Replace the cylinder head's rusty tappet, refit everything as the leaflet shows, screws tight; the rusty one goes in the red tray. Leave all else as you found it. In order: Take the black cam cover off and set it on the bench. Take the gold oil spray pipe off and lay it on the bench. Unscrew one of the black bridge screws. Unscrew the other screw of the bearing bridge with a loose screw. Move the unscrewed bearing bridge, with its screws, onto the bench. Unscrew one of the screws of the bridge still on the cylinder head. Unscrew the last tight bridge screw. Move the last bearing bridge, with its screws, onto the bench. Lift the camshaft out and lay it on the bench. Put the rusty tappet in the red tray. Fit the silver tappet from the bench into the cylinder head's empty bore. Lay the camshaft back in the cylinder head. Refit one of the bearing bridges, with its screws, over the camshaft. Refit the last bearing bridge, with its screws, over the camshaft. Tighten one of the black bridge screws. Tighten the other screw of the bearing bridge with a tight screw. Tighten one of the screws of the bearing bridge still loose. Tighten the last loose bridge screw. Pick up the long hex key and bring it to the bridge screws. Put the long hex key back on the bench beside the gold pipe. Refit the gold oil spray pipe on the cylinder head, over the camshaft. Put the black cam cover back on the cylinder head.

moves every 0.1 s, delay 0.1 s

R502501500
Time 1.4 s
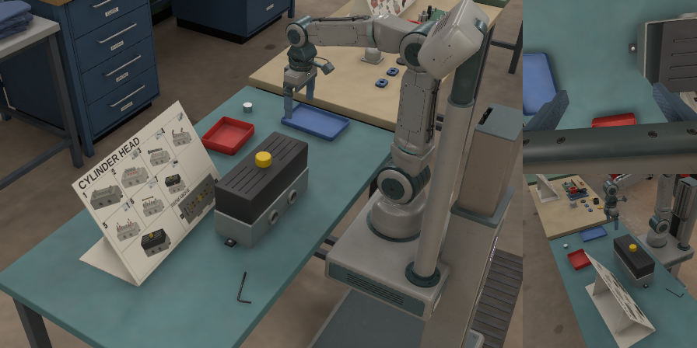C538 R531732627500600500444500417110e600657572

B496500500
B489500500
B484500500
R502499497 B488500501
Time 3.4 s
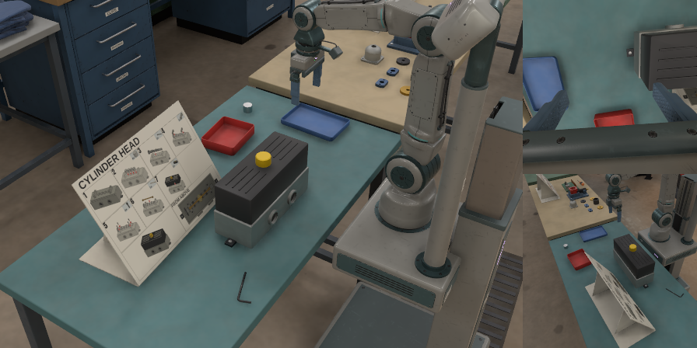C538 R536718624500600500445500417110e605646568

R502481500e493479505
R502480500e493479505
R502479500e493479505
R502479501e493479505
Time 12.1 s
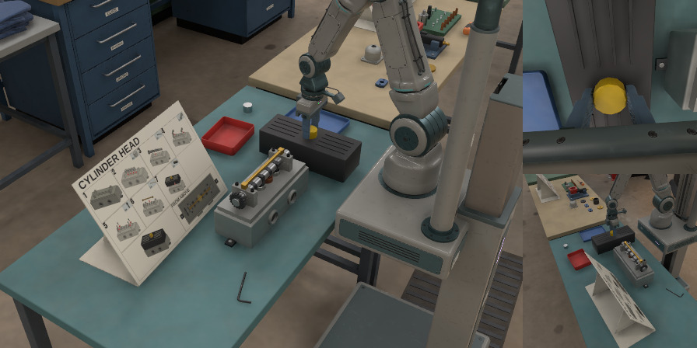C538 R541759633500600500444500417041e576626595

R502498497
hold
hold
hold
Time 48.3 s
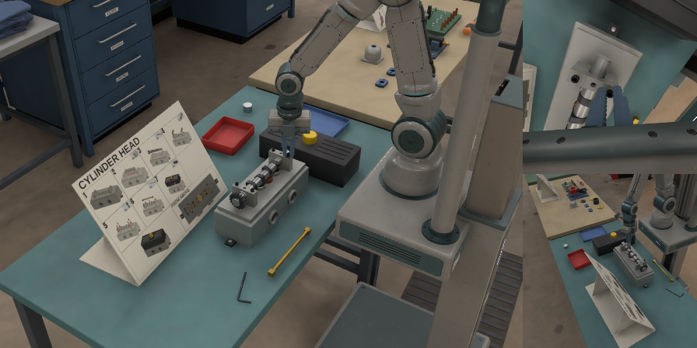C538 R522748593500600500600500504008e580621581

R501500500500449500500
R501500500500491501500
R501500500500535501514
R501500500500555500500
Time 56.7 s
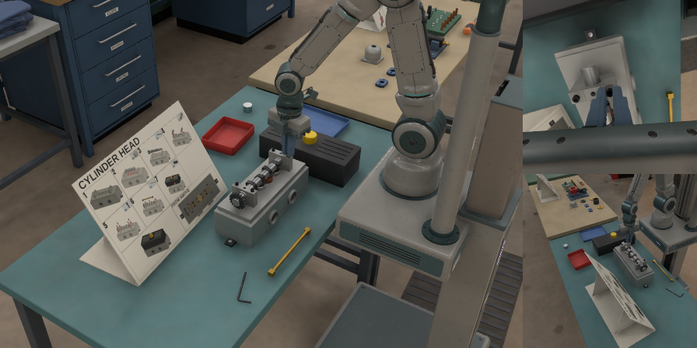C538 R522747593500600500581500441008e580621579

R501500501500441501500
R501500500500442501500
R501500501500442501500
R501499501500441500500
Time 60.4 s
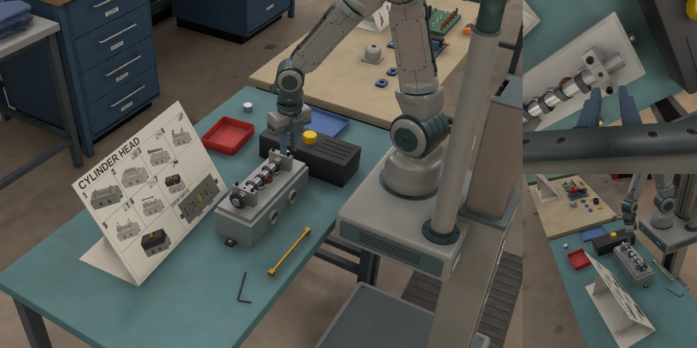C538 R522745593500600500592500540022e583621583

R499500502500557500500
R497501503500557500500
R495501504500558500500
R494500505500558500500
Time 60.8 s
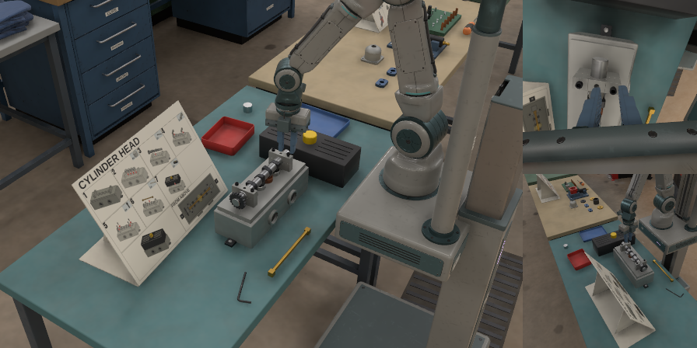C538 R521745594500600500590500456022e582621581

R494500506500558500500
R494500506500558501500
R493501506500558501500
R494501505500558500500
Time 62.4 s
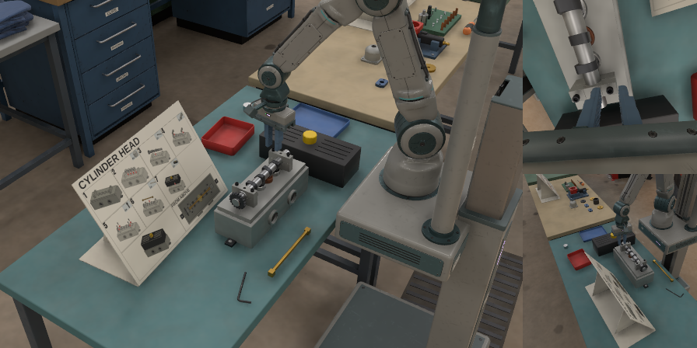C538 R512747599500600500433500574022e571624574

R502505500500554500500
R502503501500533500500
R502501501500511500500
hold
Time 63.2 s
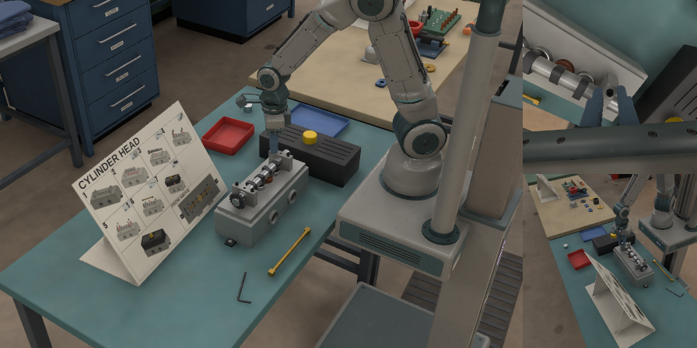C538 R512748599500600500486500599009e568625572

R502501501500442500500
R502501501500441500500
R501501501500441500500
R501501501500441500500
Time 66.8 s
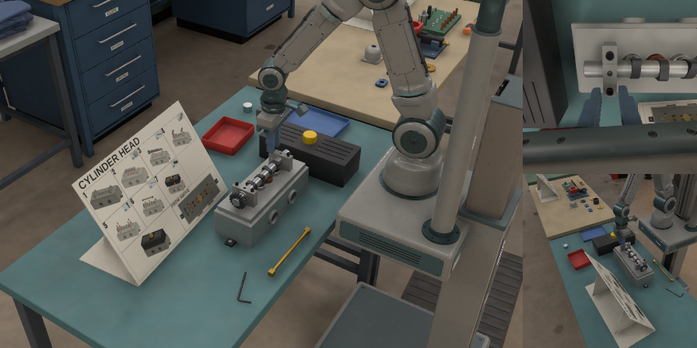C538 R512748599500600500443500418022e572624582

R502500500500559501500
R502500500500559500500
R501501500500559500500
R501501500500559500500
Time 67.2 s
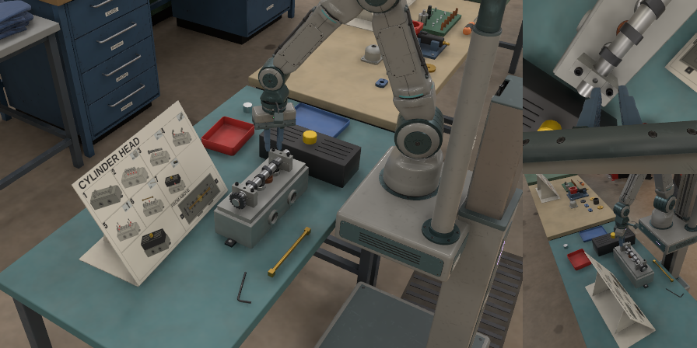C538 R512748599500600500400500493022e571624579

R502501501500558500500
R502501501500558500500
R501501500500559500500
R501502500500559501500
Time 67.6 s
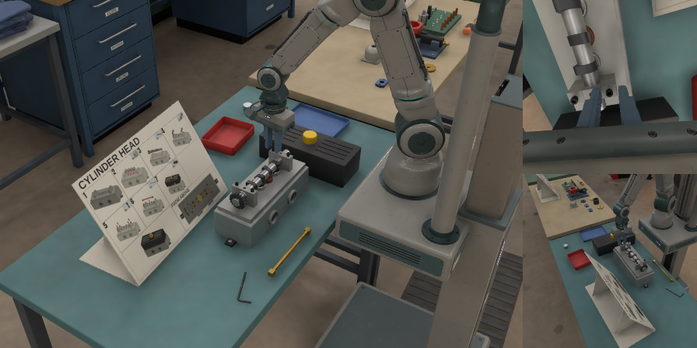C538 R512748599500600500432500573022e569624575

R502502500500555501500
R502501500500534500500
hold
hold
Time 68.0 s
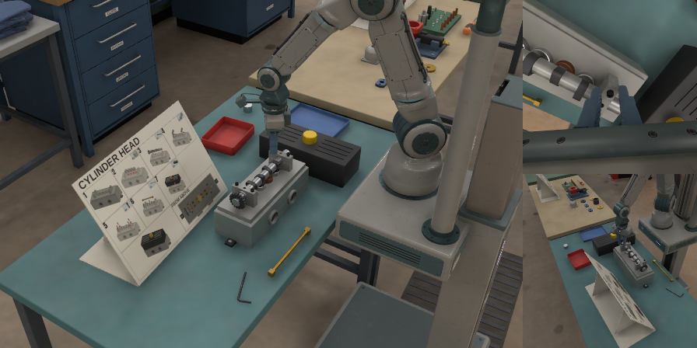C538 R512748599500600500499500600022e568625571

R502501501500500500500
R502501501500496500478
R502500501500475500500
R502500500500453500500
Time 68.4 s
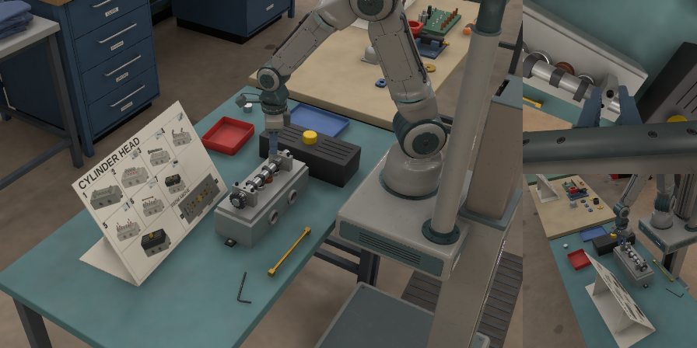C538 R512748599500600500498500600020e568625571

R501500500500443501500
R501500501500441501500
R501500501500441500500
R501500501500442500500
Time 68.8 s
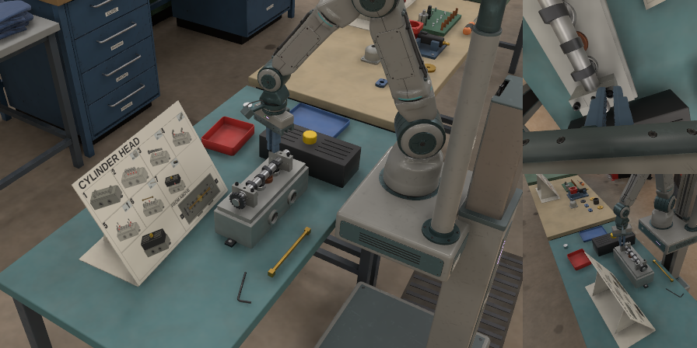C538 R512748599500600500427500569009e569624575

R501500501500442500500
R501500501500441500500
R501500501500441500500
R501500501500441500500
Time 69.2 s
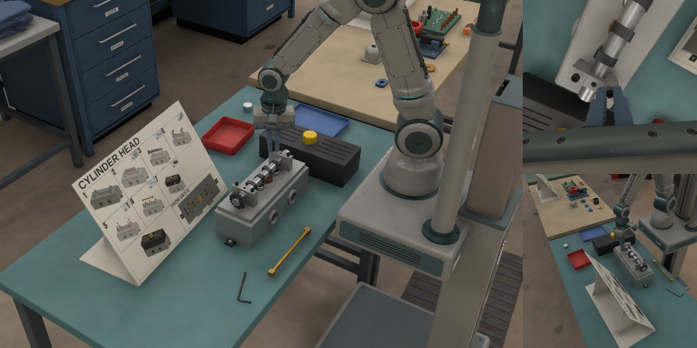C538 R512748599500600500401500487009e571624579

R500500501500441501500
R500500501500442501500
R500500501500442500500
R500500501500441500500
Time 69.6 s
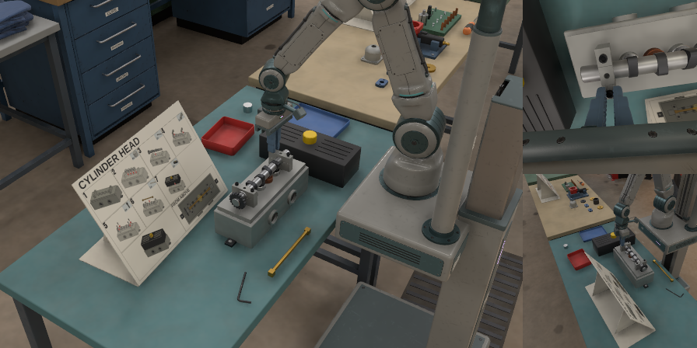C538 R512748599500600500448500415009e572624583

R500500501500441501500
R500500501500441501500
R500499501500441501500
R500499501500441501500
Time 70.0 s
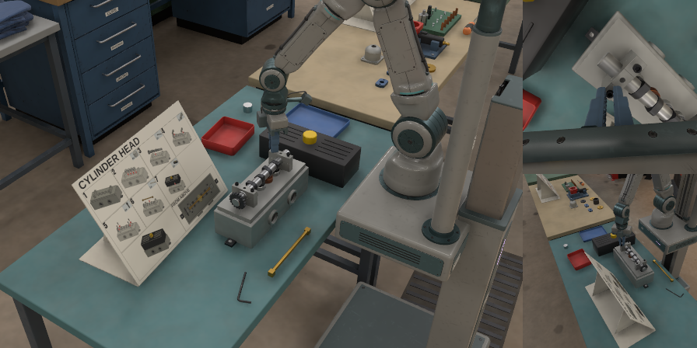C538 R512748599500600500534500406009e573625587

R500499500500441501500
R500499500500442500500
R500499500500442500500
R500499500500441501500e498507521
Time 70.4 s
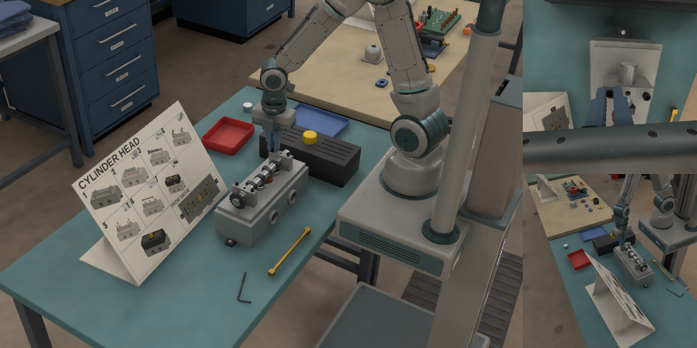C538 R512748599501600500594499467009e575625591

R500499500500441501500
R500499500499449501500
R501499500499491501500
R501499500500535501513
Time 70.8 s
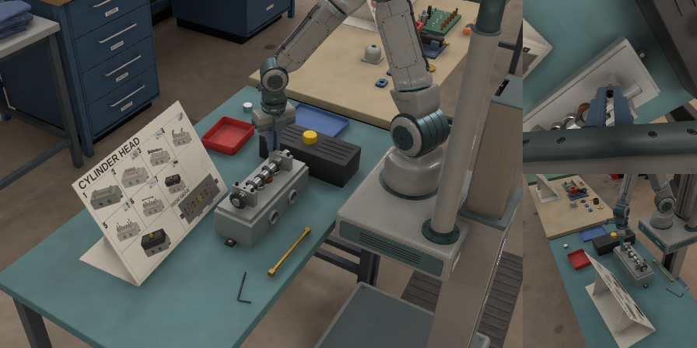C538 R512748599501600500587499549009e577627598

R501499500500555500500
R501500500500559500500
R502501500500560500500
R502500500500559500500
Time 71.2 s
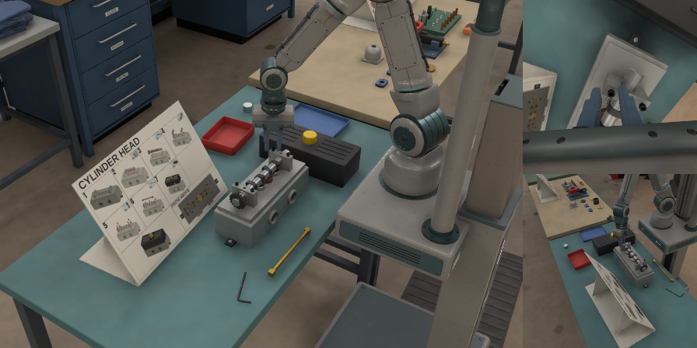C538 R512748599500600500599500483022e575625593

R502499501500559500500
R502499502500559500500
R502499501500558500500
R502499500500558500500
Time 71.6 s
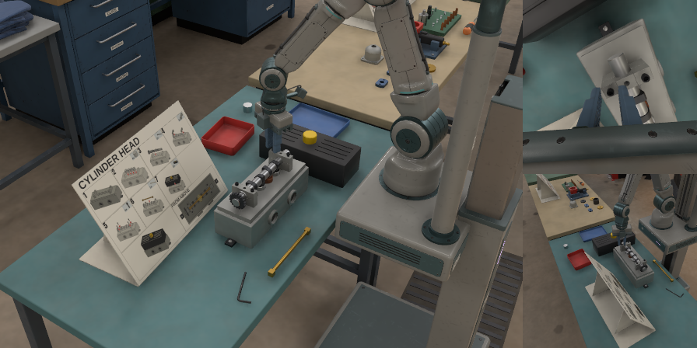C538 R512748599500600500548500412022e574625588

R502500500500559500500
R501500500500559500500
R501501500500558500500
R502501500500558500500
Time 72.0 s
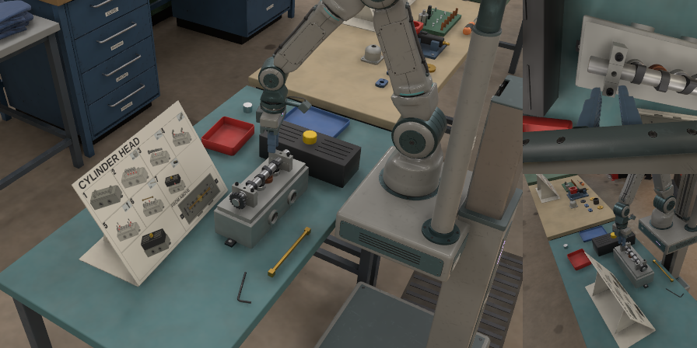C538 R512747599500600500462500407022e573624583

R502500500500559501500
R502500501500559501500
R502501501500559500500
R501501500500559500500
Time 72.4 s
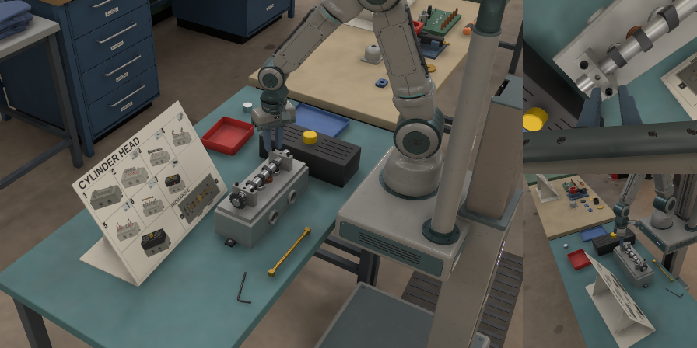C538 R512747599500600500404500471022e572624580

R501500500500558500500
R502500500500558500500
R502501500500559501500
R502502500500559501500
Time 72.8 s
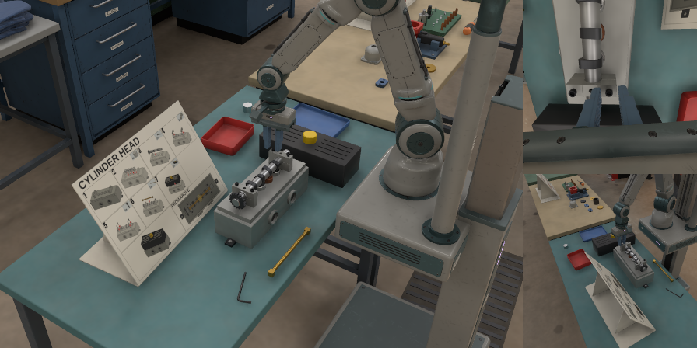C538 R512747599500600500417500556022e570624576

R502502501500559500500
R501502501500555500500
R501501500500534500500
hold
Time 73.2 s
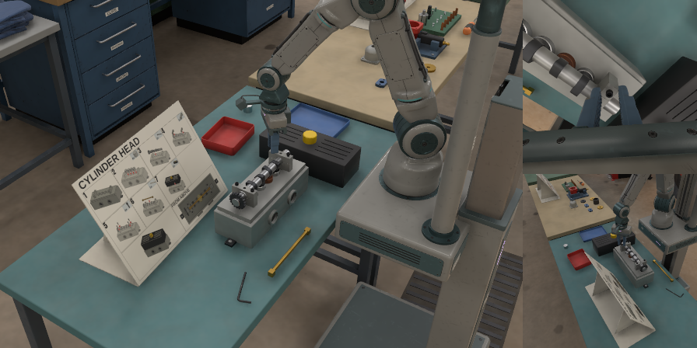C538 R512748599500600500490500600022e568625572

hold
R502501501500500500500
R502501500500496500478
R502500500500475500500
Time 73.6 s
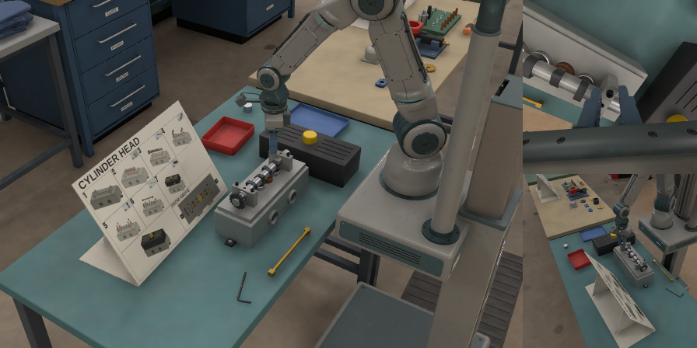C538 R512748599500600500500500600022e568625572

R501500501500453501500
R501500501500443501500
R501500501500441500500
R501500501500441500500
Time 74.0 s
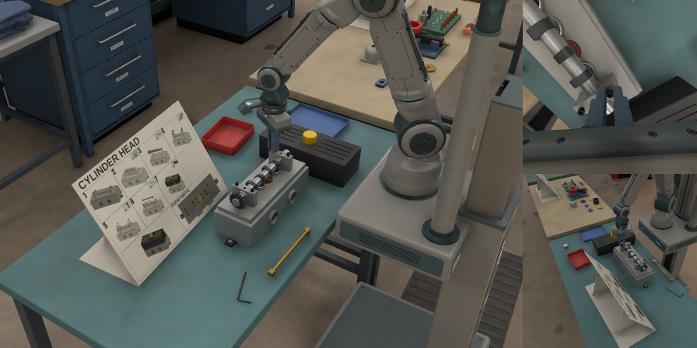C538 R512748599500600500445500583009e569624574

R501500501500442500500
R501500501500442500500
R501500501500441500500
R501500501500441500500
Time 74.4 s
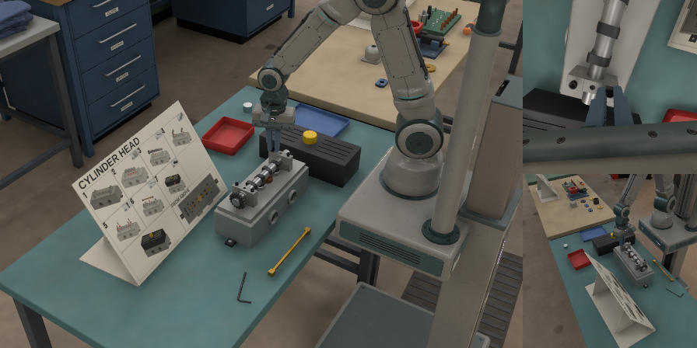C538 R512748599500600500400500510009e571624578

R501500502500441500500
R501500502500441500500
R500500501500441501500
R500500501500442501500
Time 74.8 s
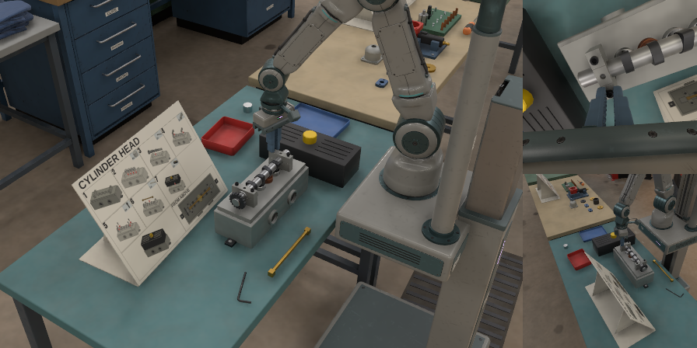C538 R512748599500600500430501428009e572624582

R500500501500442500500
R500500501500441500500
R500500501500441501500
R500500501500441501500
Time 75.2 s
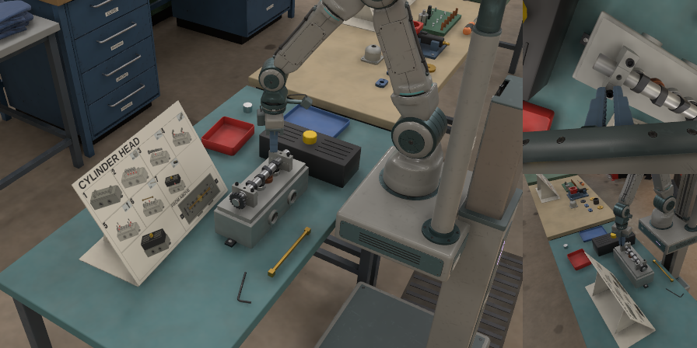C538 R512748599501600500512500401009e573624586

R500500501500441501500
R500500501500441500500
R500500501500441500500e497506519
R500500501500442501500
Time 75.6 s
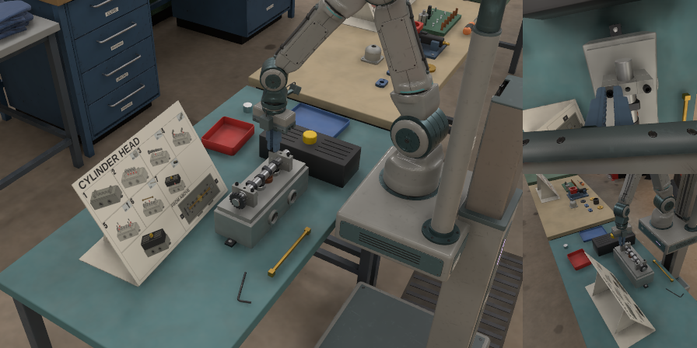C538 R512748599501600500585500447009e575625590

R500500501499442501500
R500499501500441501500
R501499501500449501500
R501499501500491501500
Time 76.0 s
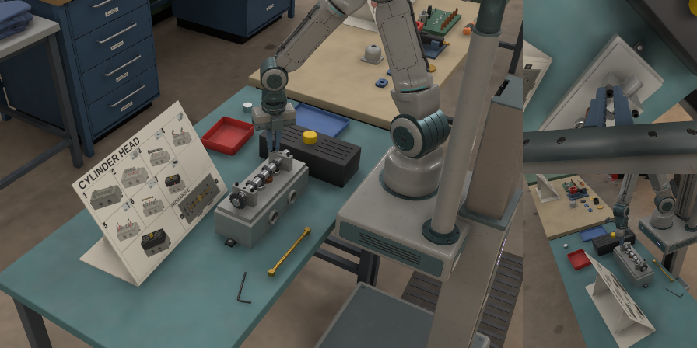C538 R512748599501600500595499533009e577626597

R501500501500535501513
R501500501500555500500
R501500501500559500500
R502500500500560500500
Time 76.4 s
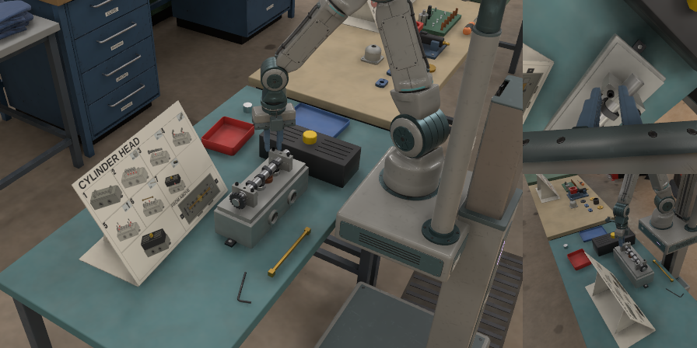C538 R512748599500600500600500506022e576626595

R502500500500559500500
R502499500500559500500
R502499500500559500500
R502499500500558500500
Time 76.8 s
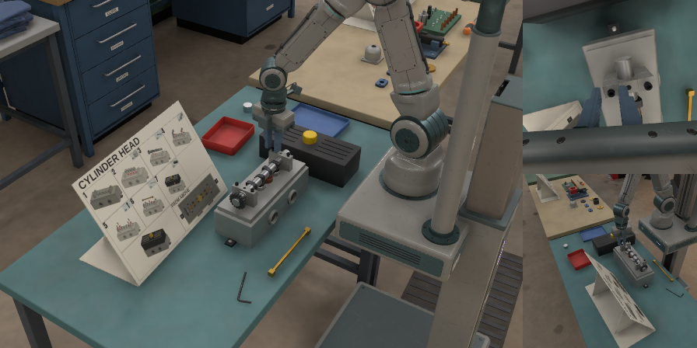C538 R512748600500600500566500425022e575625589

R502499500500558500500
R502500501500559500500
R502500501500559500500
R501500500500559500500
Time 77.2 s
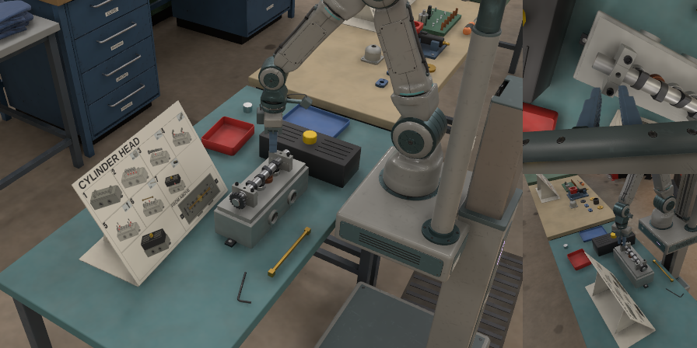C538 R512747599500600500484500401022e574624585

R501501500500559501500
R502501500500558501500
R502500500500558500500
R502500501500559500500
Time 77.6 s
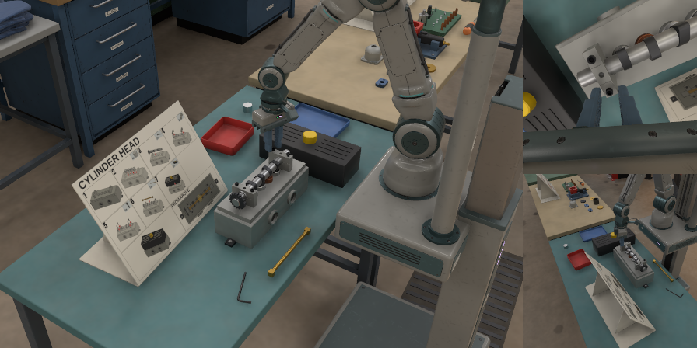C538 R512747599500600500413500451022e572624581

R501501500500559500500
R502501500500559500500
R502501500500559500500
R502501500500558501500
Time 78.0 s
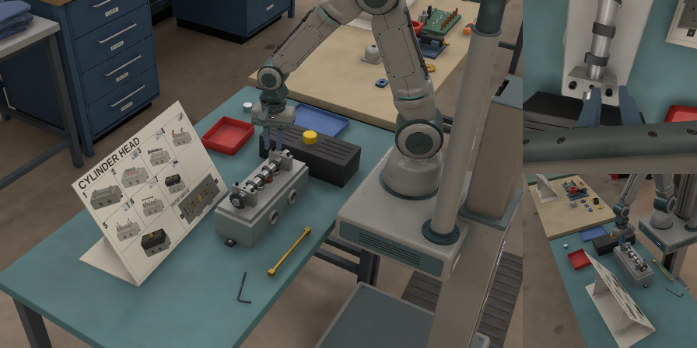C538 R512747599500600500407500537022e571624577

R501501501500558501500
R501502501500559500500
R502502500500555500500
R502501500500534500500
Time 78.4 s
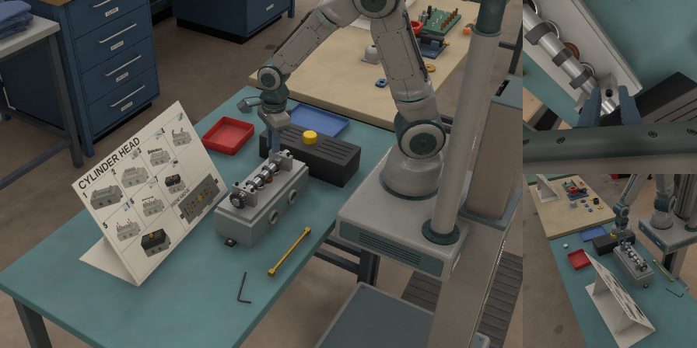C538 R512748600500600500470500596022e569625573

hold
hold
R501501500500500500500
hold
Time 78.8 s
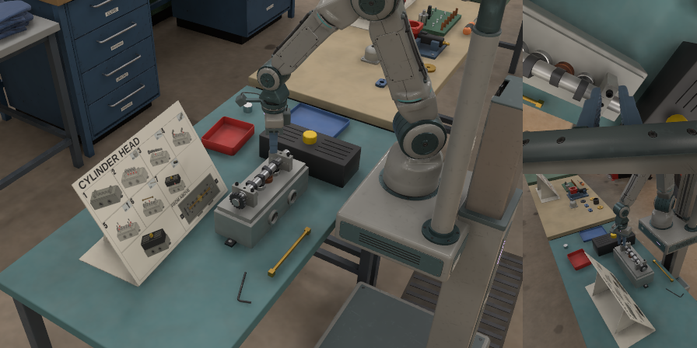C538 R512748600500600500500500600022e569625572

hold
R502500501500475500478
R502500501500450501500
R502500501500442501500
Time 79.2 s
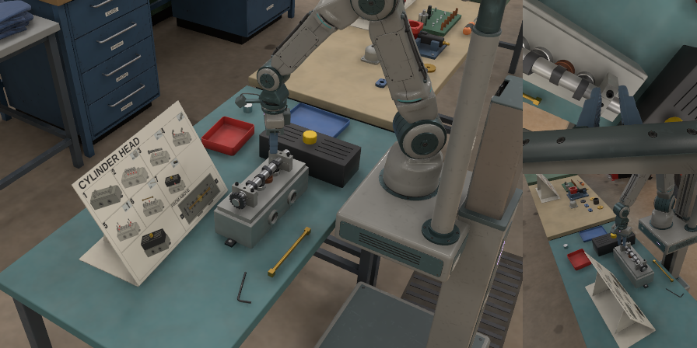C538 R512748599500600500486500599011e569625573

R501500501500442500500
R501500501500441500500
R501500501500441500500
R501500501500441500500
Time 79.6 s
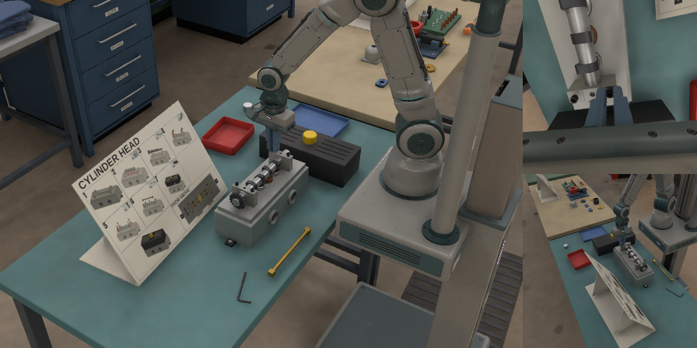C538 R512748599500600500414500551009e570624576

R501500501500441501500
R501500502500441501500
R501500502500441500500
R501500502500441500500
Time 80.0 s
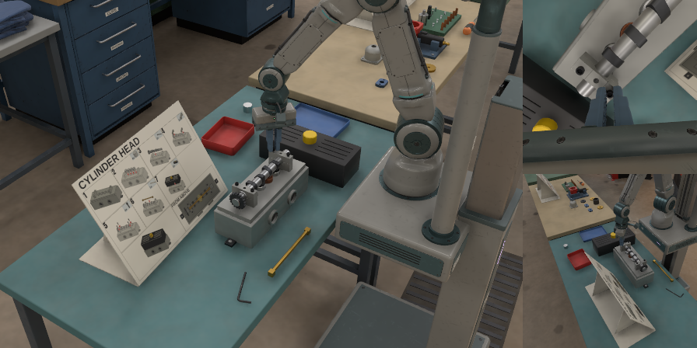C538 R512748599500600500406500465009e572624580

R500500502500442500500
R500500501500442501500
R500500501500441501500
R500500501500441501500
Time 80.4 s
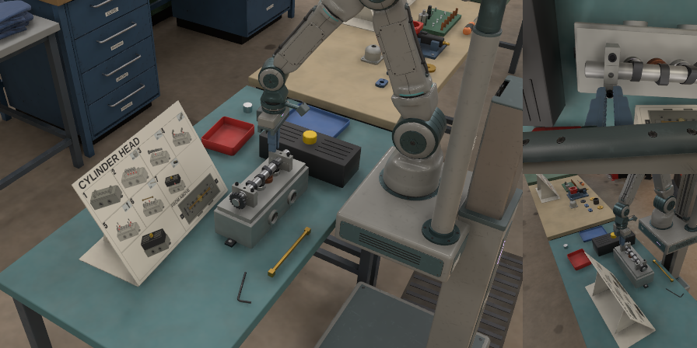C538 R512748599501600500468500405009e573624584

R500500501500441501500
R500500501500441501500e496504516
R500500501500441501500
R500500501500441501500
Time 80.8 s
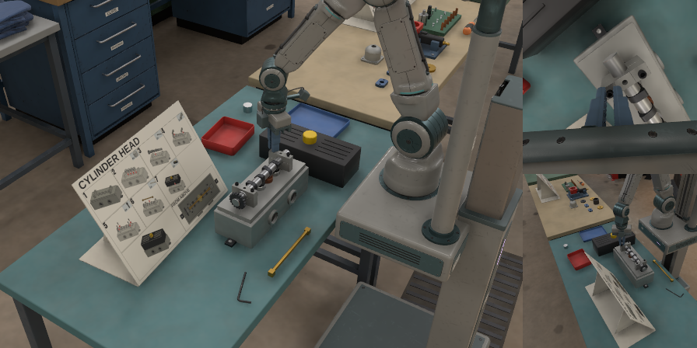C538 R512748599501600500554499416009e574625588

R500499501500441501500
R500499501500442501500
R500499501500442501500
R501499501500441501500
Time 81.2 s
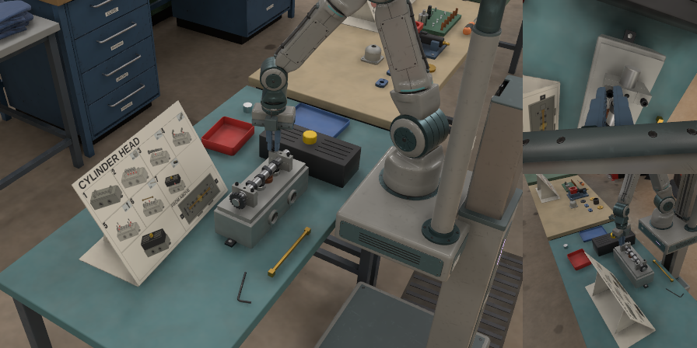C538 R512748599501600500599499488009e576626594

R501499501500449501500
R501499501500491501500
R501499501500535501513
R501500501500555500500
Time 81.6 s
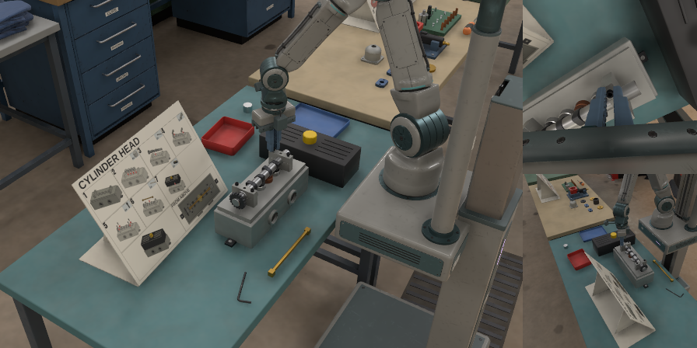C538 R512748599500600500589500545009e577626598

R501500501500559500500
R502500500500560500500
R502500500500559500500
R502500500500558500500
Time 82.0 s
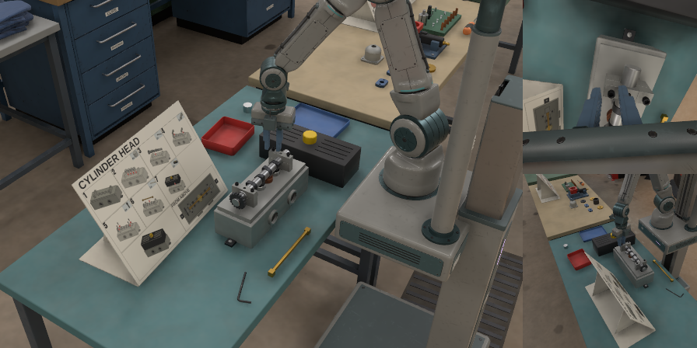C538 R512748600500600500592500461022e575625592

R502499500500559500500
R502499500500559500500
R502499500500558500500
R501499500500558500500
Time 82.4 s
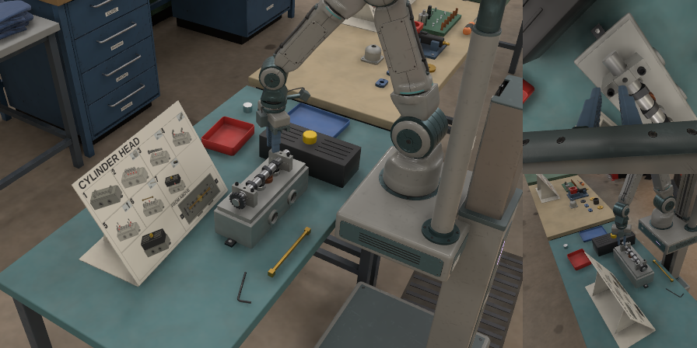C538 R512747599500600500528500404022e574624587

R501500500500559500500
R502501501500559500500
R502501501500559500500
R502500500500559500500
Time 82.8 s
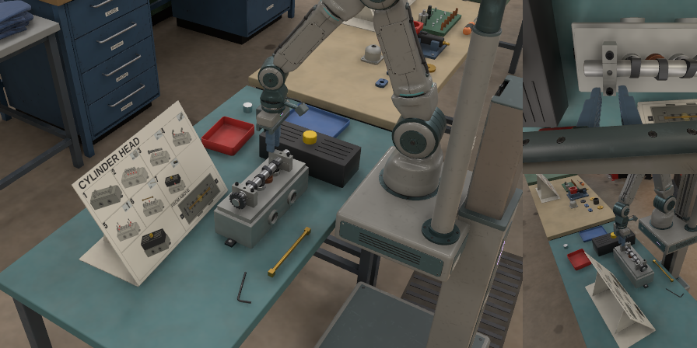C538 R512747600500600500443500418022e573624583

R502500500500559500500
R502500500500558501500
R501501500500558501500
R501501501500559500500
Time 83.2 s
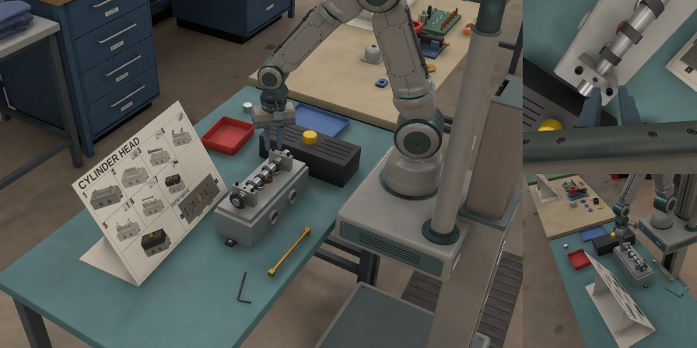C538 R512747599500600500400500493022e572624579

R502501501500559500500
R502501500500559500500
R502501500500559500500
R501502500500558500500
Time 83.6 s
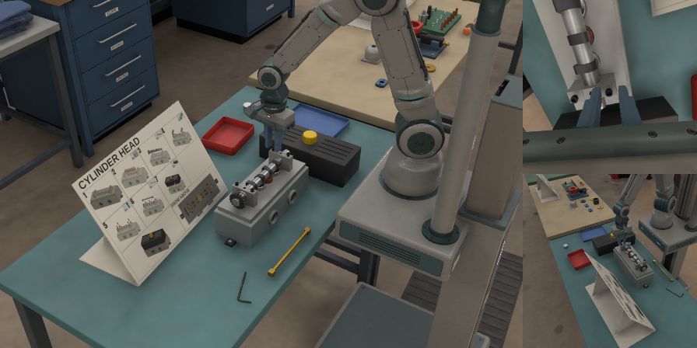C538 R512747599500600500432500574022e570624575

R501502500500554500500
R502501500500534500500
R502500501500512500500
hold
